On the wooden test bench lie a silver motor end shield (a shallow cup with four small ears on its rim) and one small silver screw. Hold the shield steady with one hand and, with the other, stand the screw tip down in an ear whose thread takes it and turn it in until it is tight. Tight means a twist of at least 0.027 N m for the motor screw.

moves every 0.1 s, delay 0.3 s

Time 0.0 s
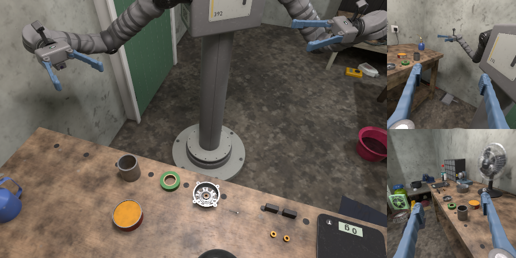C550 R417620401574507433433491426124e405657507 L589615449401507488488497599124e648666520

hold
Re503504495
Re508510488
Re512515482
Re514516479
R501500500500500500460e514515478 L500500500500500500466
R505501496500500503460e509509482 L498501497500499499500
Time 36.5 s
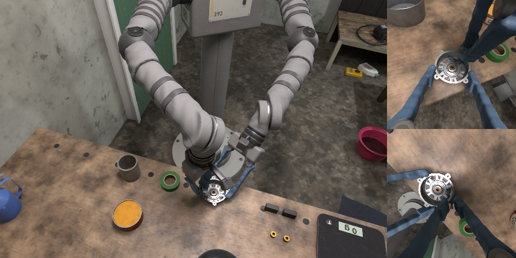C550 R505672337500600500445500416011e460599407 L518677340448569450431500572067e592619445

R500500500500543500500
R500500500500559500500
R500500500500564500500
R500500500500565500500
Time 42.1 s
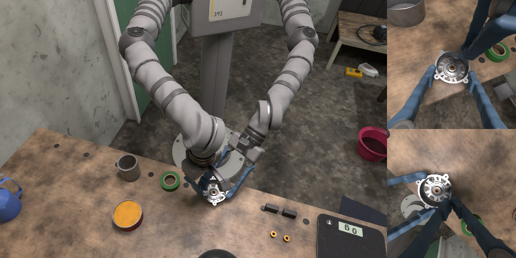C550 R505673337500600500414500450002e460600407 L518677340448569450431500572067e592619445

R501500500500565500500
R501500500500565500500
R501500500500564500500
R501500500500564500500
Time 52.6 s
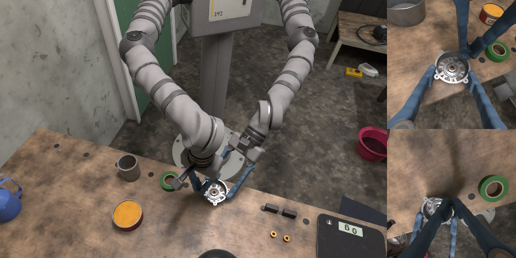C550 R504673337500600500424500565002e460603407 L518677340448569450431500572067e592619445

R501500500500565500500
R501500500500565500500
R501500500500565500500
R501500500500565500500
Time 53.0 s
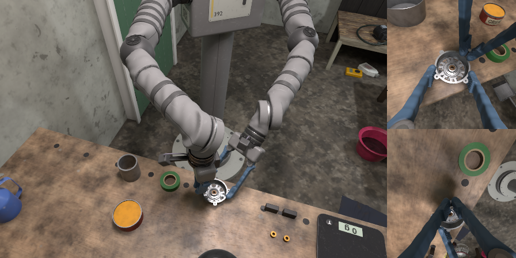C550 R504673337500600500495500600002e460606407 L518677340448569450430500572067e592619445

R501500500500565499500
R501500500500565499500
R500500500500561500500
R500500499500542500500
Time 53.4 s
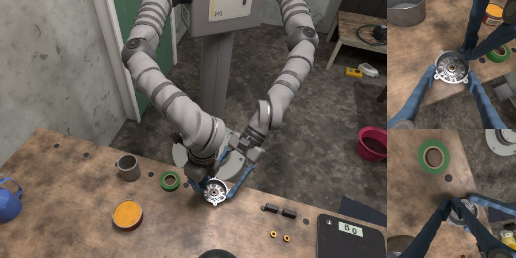C550 R504673337500600500570500571002e460608408 L518677340448569450430500572067e592619445

hold
hold
hold
hold
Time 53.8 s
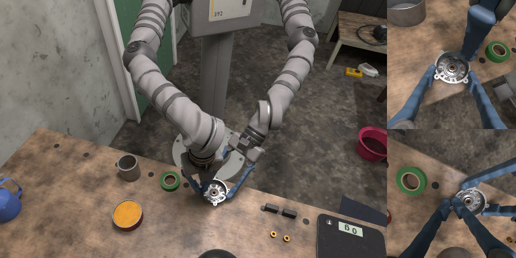C550 R505673337500600500597500522002e460610408 L518677340448569450430500572067e592619445

R500500500500499500510
R500500500500495500505
R500500500500476500500
R500500499500455500500
R500500499500441500500
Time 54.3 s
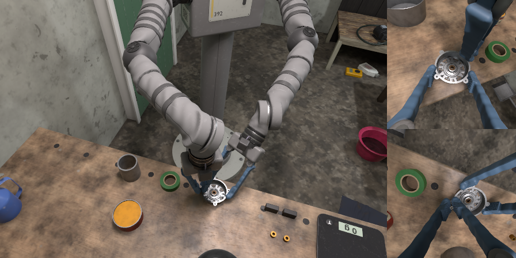C550 R504673337500600500597500523002e460610408 L518677340448569450430500572067e592619445

R500500500500437500500
R500500500500436500500
R500500501500435500500
R500500500500435500500
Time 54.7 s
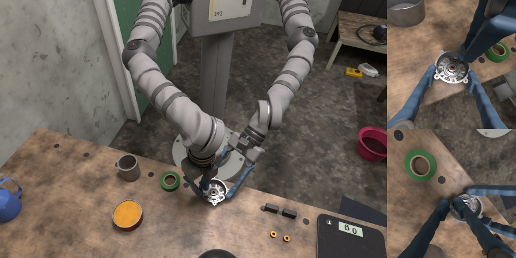C550 R505673337500600500564500577011e460608408 L518677340448569450431500572067e592619445

R500500500500435500500
R500500500500436500500
R500500500500436500500
R500500500500436500500
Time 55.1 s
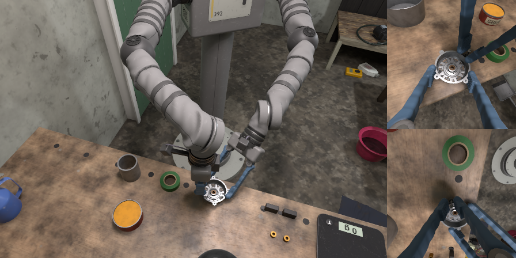C550 R505673337500600500487500599011e460605407 L518677340448569450431500572067e592619445

R500500500500435500500
R500499499500435499500e500497500
R500500499500435499500
R500501500500436500500
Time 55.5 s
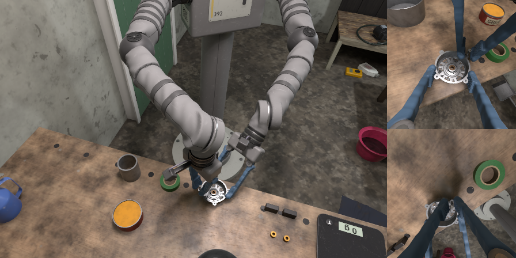C550 R505673337500600500419500559011e460602407 L518677340448569450431500572067e592619445

R500500500500436500500
R501499500500435500500
R500500500500435500500
R500500500500435500500
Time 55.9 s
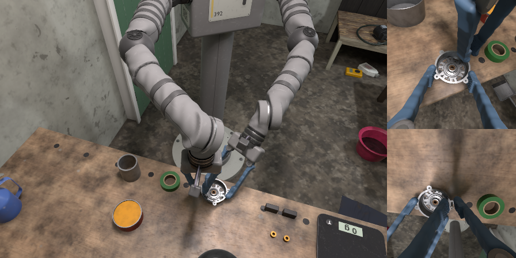C550 R505673337500600500402500482011e460601407 L518677340448569450431500572067e592619445

R500500500500439500489
R500500500500458500500
R500500500500483500500
R500500500500516500500
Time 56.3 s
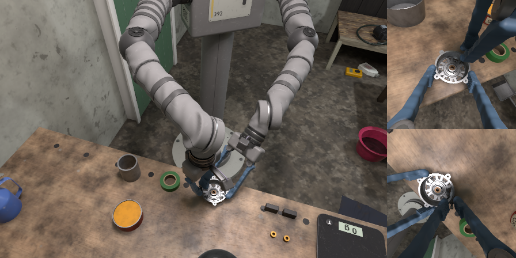C550 R505673337500600500446500416011e460599407 L518677340448569450431500572067e592619445

R500500500500543500500
R500500500500559500500
R500500500500564500500
R500500500500565500500
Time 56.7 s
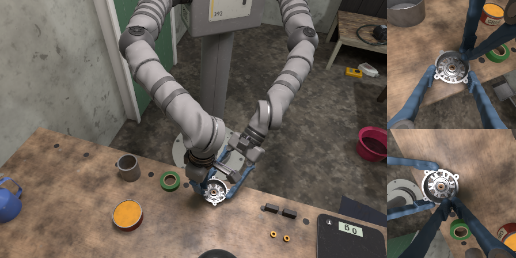C550 R505673337500600500440500420002e460599407 L518677340448569450431500572067e592619445

R500500500500565500500
R500500500500565500500e498509501
R501500500500565500500
R501500500500565500500
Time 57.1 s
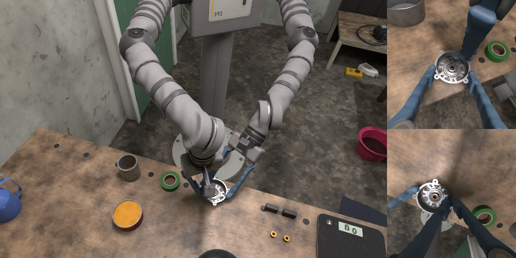C550 R504673337500600500401500488002e460600407 L518677340448569450431500572067e592619445

R501500501500565500500
R501500500500564500500
R501500500500564500500
R501500500500565500500
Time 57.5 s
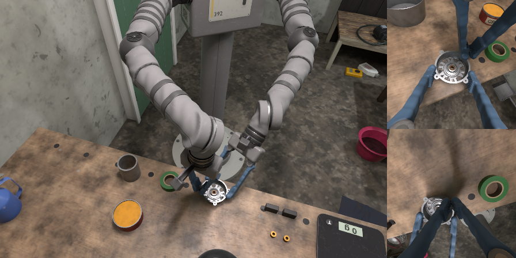C550 R504673337500600500424500565002e460603407 L518677340448569450431500572067e592619445

R501500500500565500500
R501500500500565500500
R501500500500565500500
R501500500500565500500
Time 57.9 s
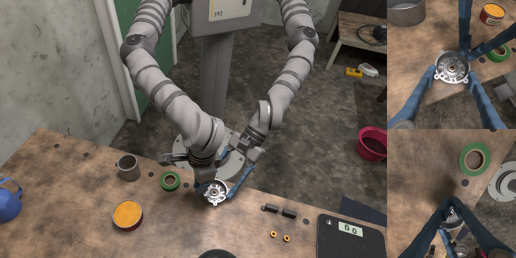C550 R504673337500600500495500600002e460606407 L518677340448569450430500572067e592619445

R501500500500565500500
R501500500500564500500
R500500500500561500500
R500500499500542500500
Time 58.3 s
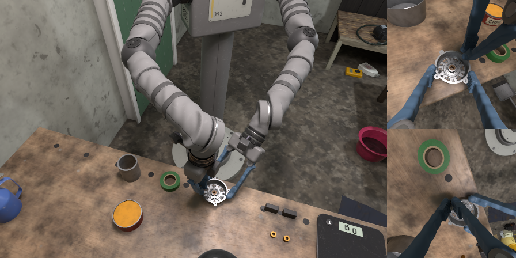C550 R504673337499600500570500571002e460608408 L518677340448569450430500572067e592619445

R500500499499521500500
hold
hold
hold
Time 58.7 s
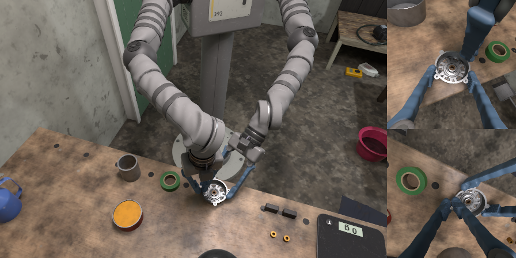C550 R505673337499600500597500522002e461610408 L518677340448569449430500572067e592619445

R500500500500499500510
R500500500500495500505
R500500500500476500500
R500500499500455500500
R500500500500441500500
